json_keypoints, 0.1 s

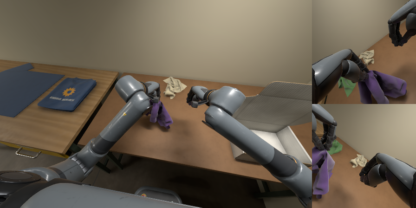R 525 -99 209, 18 18 -97, 96 18 21, 0, tips 15 42 122, 24 52 125, 6 51 124, -13 52 121. L 520 68 211, 16 -19 -97, -96 21 -20, 0, tips 16 -38 124, 24 -52 125, 6 -53 125, -13 -48 121. Base. Head 9 49. Camera 128 12 624, 65 10 -75, 15 -99 0
{"right": {"points": [503.9, -120.9, 324.5, 515.8, -100.8, 206.4, 535.1, -97.3, 210.6], "thumb": [15.5, 41.8, 122.5], "index": [23.9, 52.3, 124.6], "middle": [5.6, 51.0, 124.3], "ring": [-13.0, 51.6, 121.1]}, "left": {"points": [501.3, 90.6, 327.5, 510.7, 70.3, 209.2, 529.9, 66.1, 213.1], "thumb": [15.9, -37.8, 124.3], "index": [23.9, -52.2, 125.4], "middle": [5.6, -53.2, 124.7], "ring": [-12.6, -47.7, 121.2]}, "base": [0.0, 0.0, 0.000], "head": [0.151, 0.852]}

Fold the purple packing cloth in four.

{"right": {"points": [501.2, -129.5, 306.9, 499.3, -101.5, 188.4, 539.2, -95.2, 196.4], "thumb": [15.5, 22.3, 123.9], "index": [25.5, 70.4, 126.6], "middle": [5.6, 69.0, 126.3], "ring": [-14.5, 69.3, 122.6]}, "left": {"points": [501.2, 90.5, 327.6, 510.3, 70.3, 209.3, 530.1, 66.0, 213.3], "thumb": [20.5, -70.0, 109.6], "index": [21.7, -31.9, 115.7], "middle": [5.6, -44.3, 119.7], "ring": [-12.3, -48.0, 120.7]}}
